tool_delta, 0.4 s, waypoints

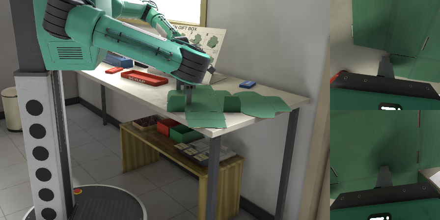R 103 468 1355, 0 100 0, -3 0 -100, 0. L 68 471 1575, 0 100 0, -3 0 -100, 0. Base. Camera 483, 0 35 94, 100 0 0

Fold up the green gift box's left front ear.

R499499508500500500501 L500505496496500500501 B500500500
